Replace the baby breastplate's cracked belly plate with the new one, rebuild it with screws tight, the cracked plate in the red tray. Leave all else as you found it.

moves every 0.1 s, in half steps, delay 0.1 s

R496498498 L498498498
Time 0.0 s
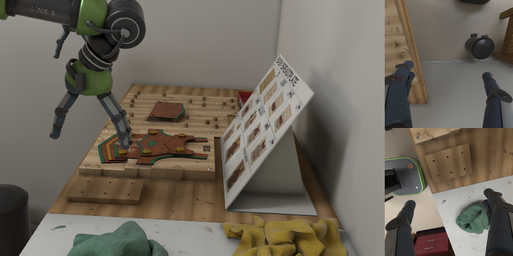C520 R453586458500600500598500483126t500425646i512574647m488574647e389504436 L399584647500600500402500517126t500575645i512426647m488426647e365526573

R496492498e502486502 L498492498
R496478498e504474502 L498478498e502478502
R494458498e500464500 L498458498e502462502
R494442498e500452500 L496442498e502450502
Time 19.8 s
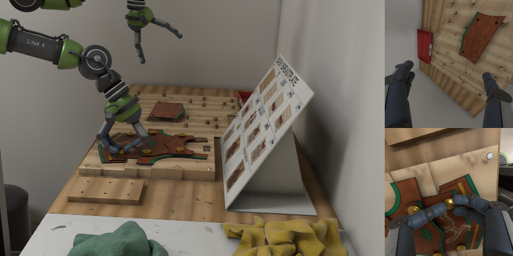C520 R460618514499600499401499516010t500487628i512514631m488514631e366528497 L473570631558581512421559485126t500575645i512426647m488426647e372530611

R498496498502522500500t500499500i500501500m500501500
R498494498500542500500t500498500i500502500m500502500
R500494498500576500500t500496500i500504500m500504500
R500496498500604500500t500495500i500505500m500505500
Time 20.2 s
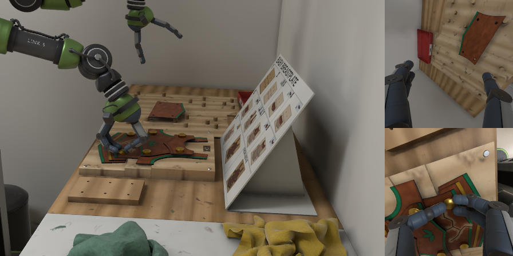C520 R459617513499600500405499530012t500486628i512515631m488515631e367528496 L473570631558581512421559485126t500575645i512426647m488426647e372530611

R502496498500626498500t500495501m500505500
R500498500498638498500t500496501
R500498500498644498500t500497501i500501499
R500498500498646500500t500498501
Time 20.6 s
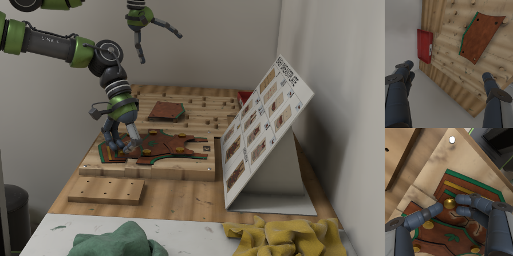C520 R460617513500600501456499590022t500480628i512520631m488520631e377530498 L473570631558581512421559485126t500575645i512426647m488426647e372530611

R498498500500646500500
R496498500500646502500
R496498500500646502500
R496498500500646502500
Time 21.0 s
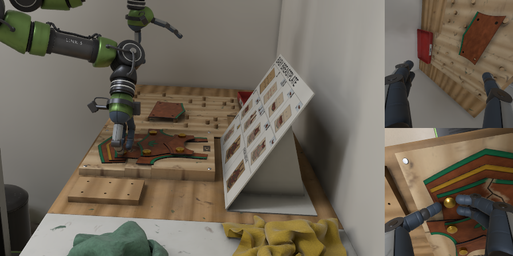C520 R459617513501600500538499592024t500479629i512520630m488520631e389531503 L473570631558581512421559485126t500575645i512426647m488426647e372530611

R496498502504646500500
R496500500506646496500
R496500500504646496500
R496500500502646500500
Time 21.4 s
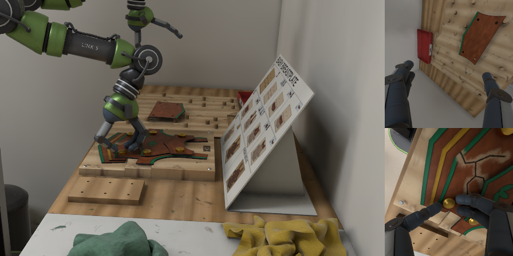C520 R459617514504600501594496533024t500479629i512520630m488520631e394531504 L473570631558581512421559485126t500575645i512426647m488426647e372530611

R498498500502646504500
R500498502502646508500
R500498502502646506500
R498498502502646504500
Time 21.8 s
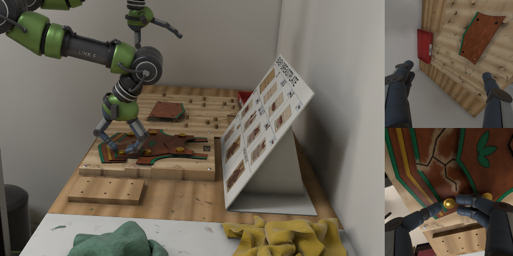C520 R460617514501600499587499451024t500479629i512520630m488520631e393531503 L473570631558581512421559485126t500575645i512426647m488426647e372530611

R496498500502646502500
R498498500502646500500
R498498500500646500500
R498500500500646500500
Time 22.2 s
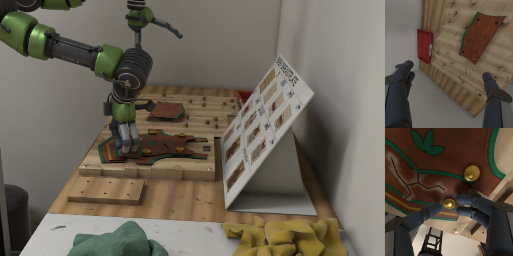C520 R460617514500600499522499402024t500479629i512520630m488520631e383531504 L473569631558581512421559485126t500575645i512426647m488426647e372530611

R500500500500646500500
R500500500500644498500
R500500498500636498500
R498504498500624496500
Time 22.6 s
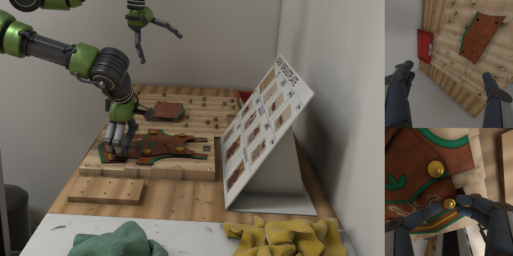C520 R460617514498600500442499418024t500479629i512520630m488520631e371529505 L473570631558581512421559485126t500575645i512426647m488426647e372530611

R498506498500606496500
R498504500500570496500
hold
hold
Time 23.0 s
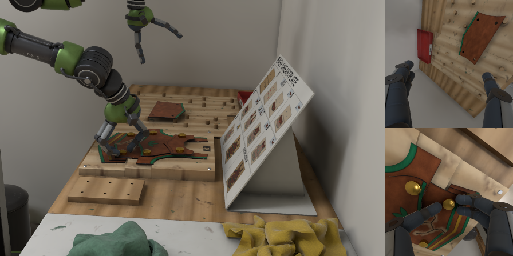C520 R460618514500600501411500454024t500479629i512520630m488520631e365528503 L473569631558581512421559485126t500575645i512426647m488426647e372530611

hold
hold
Ri500499500m500499499
R498500500t500505500i500495500m500494499
R498502500498498500500
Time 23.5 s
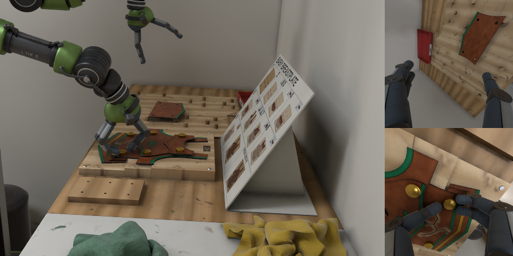C520 R460618514500600500411500455023t500479629i512519630m488520631e365528502 L473570631558581512421559485126t500575645i512426647m488426647e372530611

R498502500500496500500i500495500m500495500
R500500500500490500500t500505500i500495500m500495500
R498498500500474500500t500499500i500495500m500495500
R498498500500454500500t500501500i500499500m500499500
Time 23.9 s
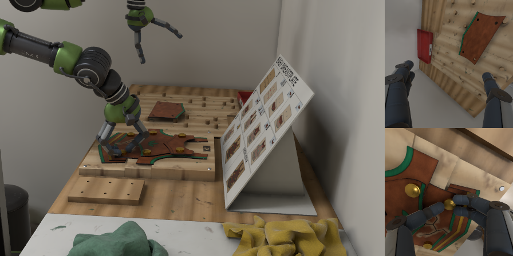C520 R460618514500600500413500452013t500484630i512515631m488514631e365528503 L473569631558581512421559485126t500575645i512426647m488426647e372530611

R498500500500420500500t500503498i500498498m500499498
R500500502500388500500t500506497i500498498m500498498
R500500502500366500500i500497498
R500498502502356500500t500506497i500496498m500496498
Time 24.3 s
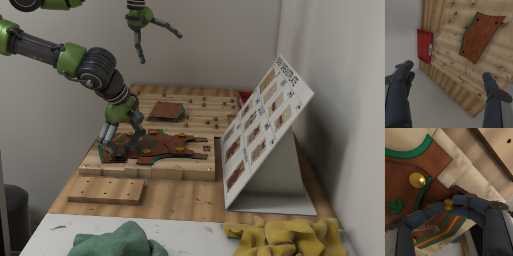C520 R459618514499600499444499417013t500485629i512515631m488514630e372529505 L473569631558581512421559485126t500575645i512426647m488426647e372530611

R500498500502354500500t500504498
R498498500502354500500
R498500500500354502500t500503499
R498500500500354502500
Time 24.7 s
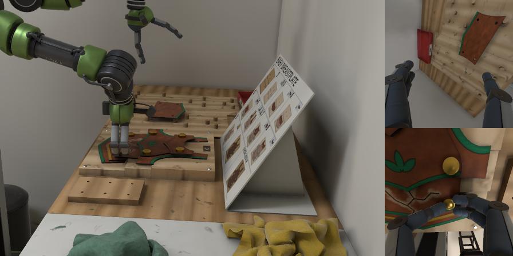C520 R459618514501600500534499406010t500487627i512515631m488514630e384531504 L473569631558581512421559485126t500575645i512426647m488426647e372530611

R498500500498354502500
R498500498498354500500
R498500498498354498500
R498500498498354496500
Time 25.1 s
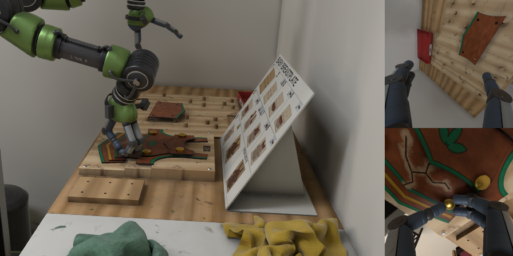C520 R459618514501600500588499453010t500487627i512515631m488514630e394531504 L473570631558581512421559485126t500575645i512426647m488426647e372530611

R498500498498354498500
R498500498496354502500
R500500498496354502500
R500500498496354502500
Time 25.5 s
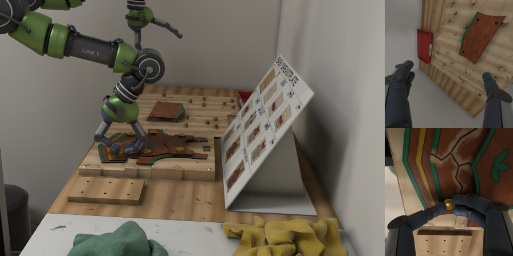C520 R459618513501600501594498533010t500487627i512515631m488514631e395531504 L473570631558581512421559485126t500575645i512426647m488426647e372530611

R500502498498354500500
R500502498498352498500
R500502498498352498500
R500502498498352498500
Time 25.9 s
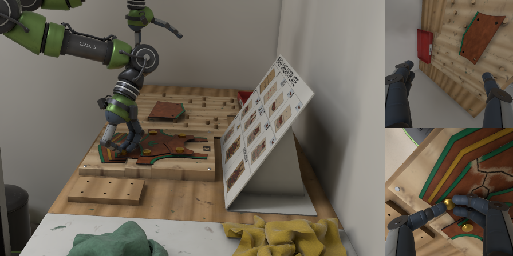C520 R459618513500600502539499592010t500487627i512515631m488514631e388531503 L473570631558581512421559485126t500575645i512426647m488426647e372530611

R500502500498352498500
R500502500500352498500
R500502500500352496500
R500502500502354496500
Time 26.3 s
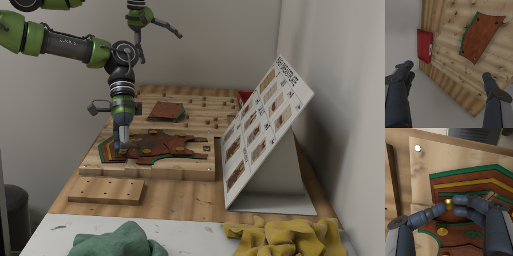C520 R460618513498600501457499590010t500487627i512515631m488514630e377530498 L473570631558581512421559485126t500575645i512426647m488426647e372530611

R498502500500366496500
R498502500500378496500
R498502500500400496500
R500502500502434496500
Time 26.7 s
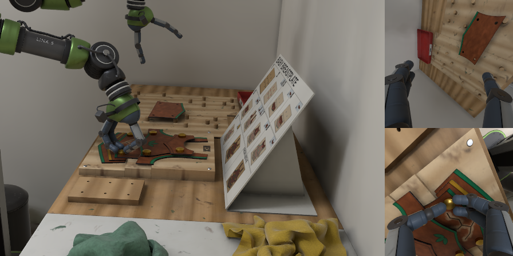C520 R460618514498600500405498530010t500487627i512514631m488514630e367528497 L473570631558581512421559485126t500575645i512426647m488426647e372530611

hold
hold
hold
hold
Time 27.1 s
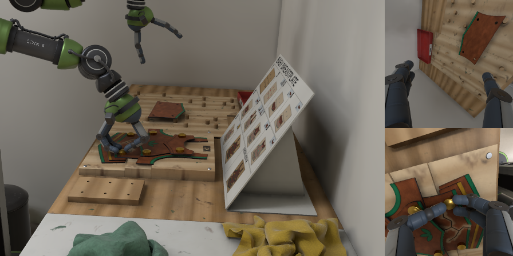C520 R460617514499600500401499516010t500487627i512515631m488514630e366528497 L473569631558581512421559485126t500575645i512426647m488426647e372530611

hold
R498500500500504500500t500501500i500498499m500498499
R498498500500520500500t500499500i500501500m500501500
R498496500500542500500t500498500i500502500m500502500
R500496500500578500500t500497500i500504500m500504500
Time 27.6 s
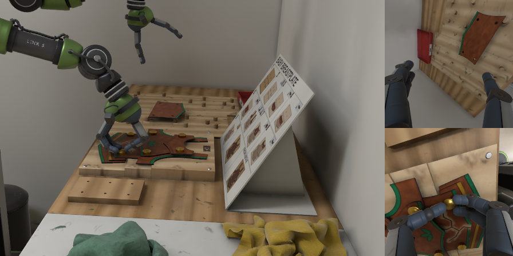C520 R459617513499600500402499522011t500487627i512515631m488514630e366528497 L473570631558581512421559485126t500575645i512426647m488426647e372530611

R500496498500608498500t500495500i500505500m500505500
R502496498500630498500
R502496498498642498500t500497501m500503500
R500498500498646500500t500498502
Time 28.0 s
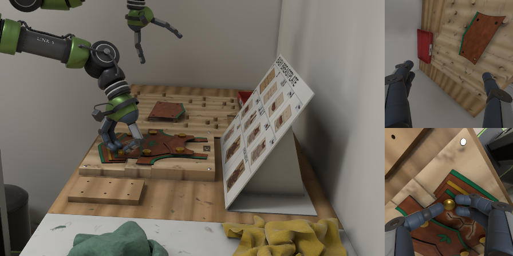C520 R459617513499600501432499574020t500482627i512520631m488519631e374530497 L473569631558581512421559485126t500575645i512426647m488426647e372530611

R500498500498646500500t500498502
R498498500498646500500
R498498500500646500500t500499501
R496498500500646502500t500499501
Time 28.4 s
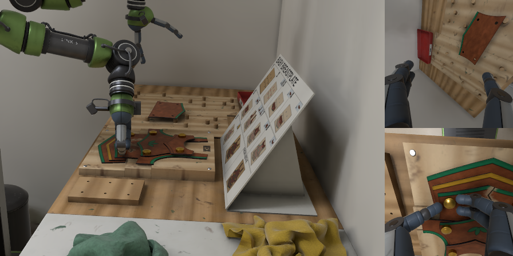C520 R460617513501600501510499600023t500480629i512520631m488520631e386531502 L473570631558581512421559485126t500575645i512426647m488426647e372530611

R496498500502646502500
R496498500504646500500
R496498500504646496500
R496500500504646496500
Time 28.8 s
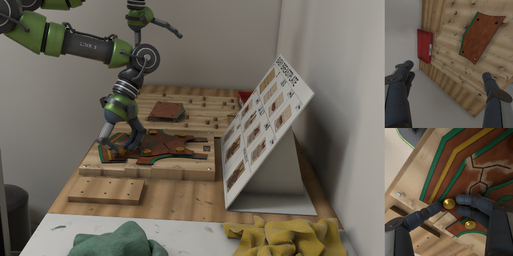C520 R459617513502600501581498559024t500479630i512520631m488520631e394531504 L473570631558581512421559485126t500575645i512426647m488426647e372530611

R496500500502646500500
R498498500502646504500
R500498502502646508500
R500498502502646506500
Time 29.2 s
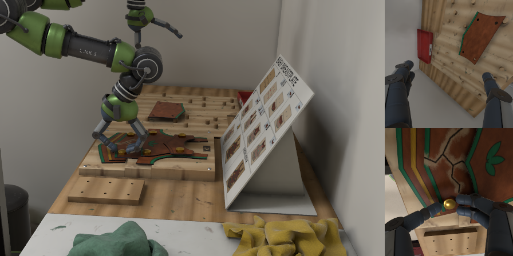C520 R459617514503600500598497479024t500479630i512520631m488520631e394531504 L473569631558581512421559485126t500575645i512426647m488426647e372530611

R498500502502646504500
R498500500502646502500
R498498500502646500500
R498498500500646500500
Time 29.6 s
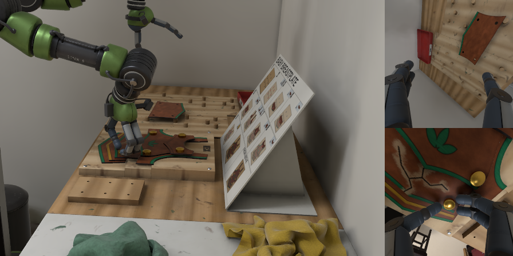C520 R460617514500600499549499413024t500479630i512520631m488520631e386531504 L473570631558581512421559485126t500575645i512426647m488426647e372530611

R498498500500646500500
R498498500500646500500
R500500500500644498500
R500502500500634498500
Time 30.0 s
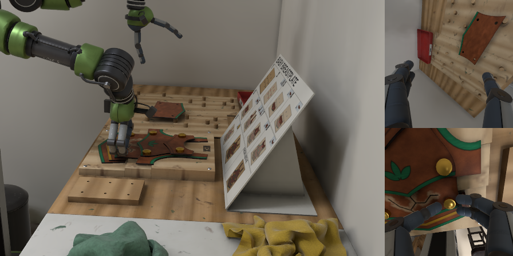C520 R460617514498600499467499405024t500479630i512520631m488520631e373530505 L473569631558581512421559485126t500575645i512426647m488426647e372530611

R498504498500622496500
R498504498500602496500
R498504500500566496500
hold
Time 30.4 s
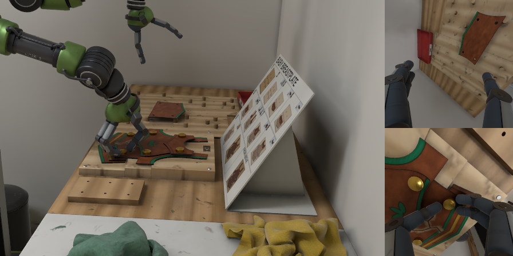C520 R459618514499600500415499447024t500479630i512520631m488520631e365528503 L473569631558581512421559485126t500575645i512426647m488426647e372530611

R500500502500510498500
hold
hold
Rt500502500i500498500m500498500
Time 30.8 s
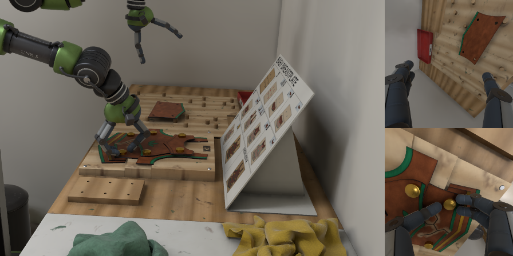C520 R460618514500600500411500455024t500479630i512520631m488520631e365528502 L473570631558581512421559485126t500575645i512426647m488426647e372530611

R498500498500496500500t500505500i500495500m500495500
R498500498500494500500t500505500i500495500
R500500498500490500500t500505500i500495500m500495500
R500500500498476500500t500501500i500495500m500495500
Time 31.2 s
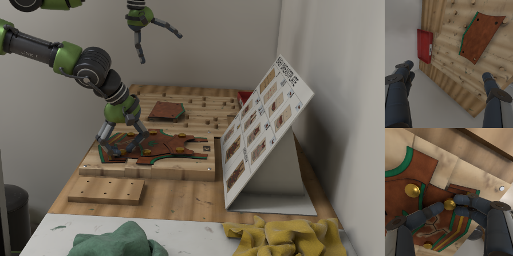C520 R460618514500600500412500452015t500484630i512516631m488516631e365528503 L473569631558581512421559485126t500575645i512426647m488426647e372530611

R498500500500454500500i500499500m500499500
R498498500500418500500t500503498i500498499m500499499
R500498502500388500500t500506497i500498498m500498498
R500498502500366500500t500507496i500497498m500497498
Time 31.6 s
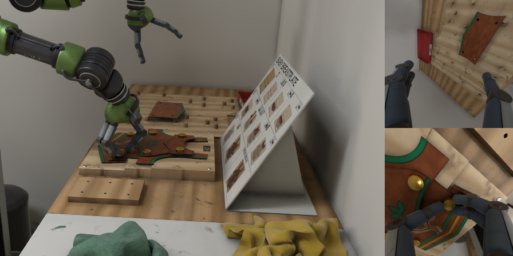C520 R459618514499600499444499417013t500484629i512515631m488515631e369529504 L473570631558581512421559485126t500575645i512426647m488426647e372530611

R500498502502356500500
R498498500502354500500i500495498m500495498
R498498500502354500500t500505498
R498498500500354500500i500495497
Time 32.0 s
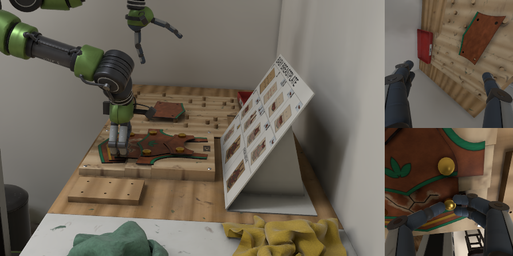C520 R459618514501600499524499403013t500485629i512515631m488515631e381531504 L473569631558581512421559485126t500575645i512426647m488426647e372530611

R498498500500354502500
R498500498500354502500
R498500498500354502500
R498500498498354498500
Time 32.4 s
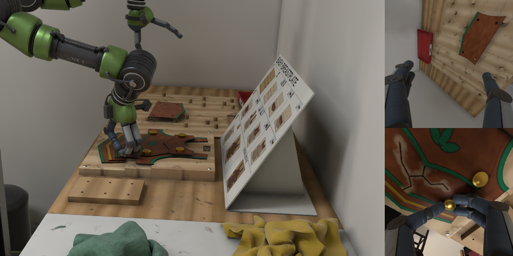C520 R459618514501600501583499444013t500485629i512515631m488515631e392531503 L473570631558581512421559485126t500575645i512426647m488426647e372530611

R498498498498354496500
R498498498498354498500
R500500498496354502500
R500500498496354502500
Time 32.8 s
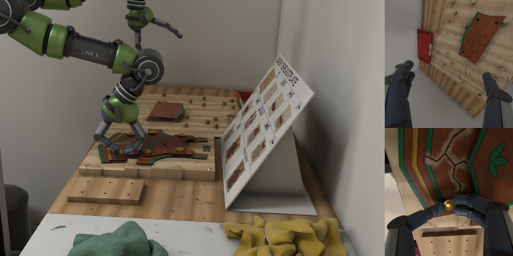C520 R459618513501600501594498534013t500485629i512515631m488515631e395531504 L473570631558581512421559485126t500575645i512426647m488426647e372530611

R500500498496354502500
R500500498498354500500
R500500498498354500500
R500500498498354500500
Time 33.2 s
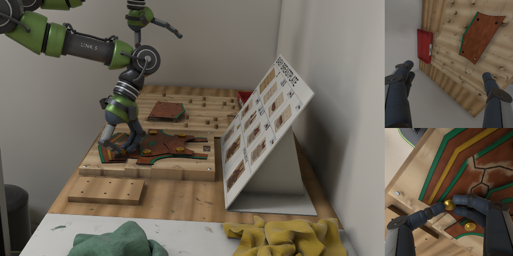C520 R459618513500600501547499588012t500485629i512515631m488515631e391531504 L473570631558581512421559485126t500575645i512426647m488426647e372530611

R500500500498354500500
R500500500498354500500
R500500500500354498500
R500500500500356498500
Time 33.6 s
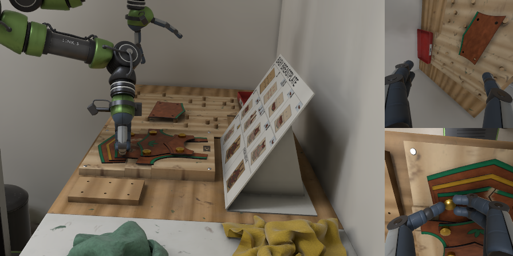C520 R460618513499600500466499594013t500485629i512515631m488515631e380531499 L473570631558581512421559485126t500575645i512426647m488426647e372530611

R500500500502358498500
R498500500500368498500
R498502500502378498500
R498502500502400498500
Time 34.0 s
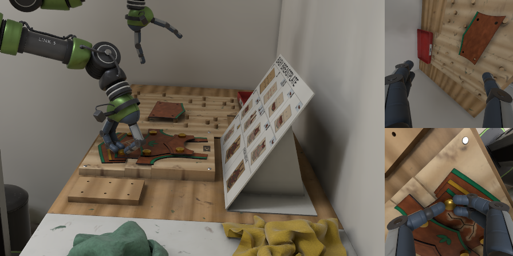C520 R460618513498600500410499543013t500485629i512515631m488515631e369528497 L473569631558581512421559485126t500575645i512426647m488426647e372530611

R498500500502436498500
hold
hold
hold
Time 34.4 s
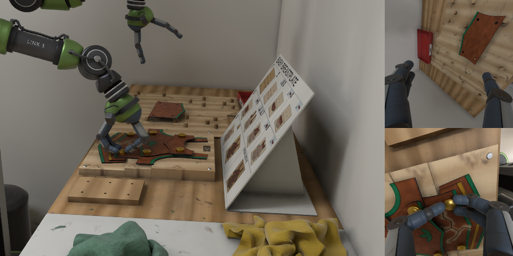C520 R460618514499600500401499516013t500485629i512515631m488515631e366528497 L473570631558581512421559485126t500575645i512426647m488426647e372530611

hold
Rt500503499i500496498
R498498500500504500500t500501500i500498499m500498499
R498496500500522500500t500499500i500501500m500501500
R498494500500544500500t500498500i500502500m500502500
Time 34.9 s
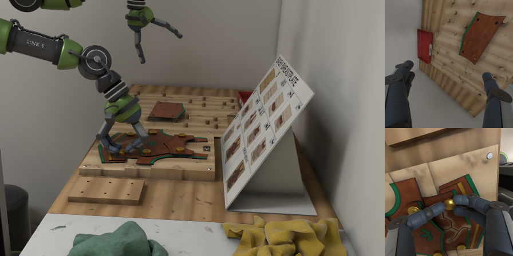C520 R460617514499600500402499522014t500484629i512515631m488515631e366528497 L473570631558581512421559485126t500575645i512426647m488426647e372530611

R498496498500578500500t500497500i500504500m500504500
R500496498500608500500t500496500i500505500m500505500
R502498498498630498500
R502496498498642498500i500502500
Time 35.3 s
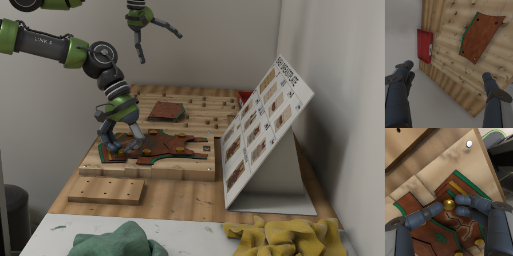C520 R459617513499600501425498566022t500480629i512520631m488519631e372529497 L473569631558581512421559485126t500575645i512426647m488426647e372530611

R500498498498646498500t500499500
R498498500498646500500t500499500
R498498500500646502500
R498498500500646502500
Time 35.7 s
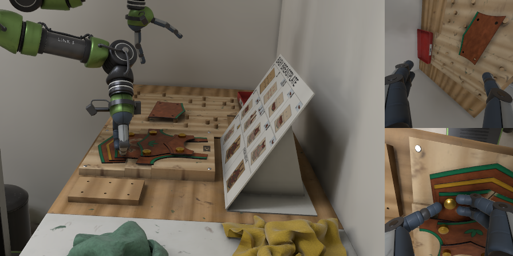C520 R460617513501600501509499600024t500479629i512520631m488520631e384531501 L473570631558581512421559485126t500575645i512426647m488426647e372530611

R496498500500648502500
R496500502500646502500
R496500502504646498500
R496500500506646496500
